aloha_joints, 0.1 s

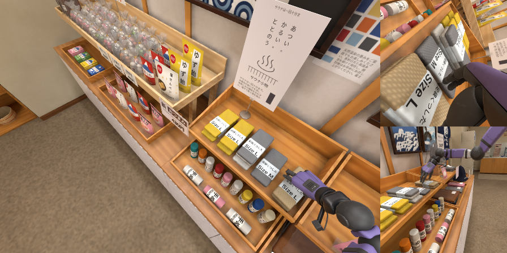R joints 78 30 70 -75 -49 -25, 307 -502 1095, 13 -42 -90, 96 29 0, 84, tips 15 -1 122, 24 99 120, 6 97 123, -9 31 77, -18 32 68. Torso joints 535. Base. Camera 267 -25 1807, 53 -20 -82, -35 -94 0
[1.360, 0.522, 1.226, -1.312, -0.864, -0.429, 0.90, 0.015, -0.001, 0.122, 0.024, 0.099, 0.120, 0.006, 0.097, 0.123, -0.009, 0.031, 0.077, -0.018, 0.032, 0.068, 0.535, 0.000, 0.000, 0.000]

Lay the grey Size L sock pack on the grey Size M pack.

[1.312, 0.569, 1.268, -1.401, -0.894, -0.277, 0.94, 0.015, -0.004, 0.122, 0.024, 0.099, 0.121, 0.006, 0.099, 0.123, -0.009, 0.031, 0.078, -0.018, 0.032, 0.070, 0.535, 0.000, 0.000, 0.000]
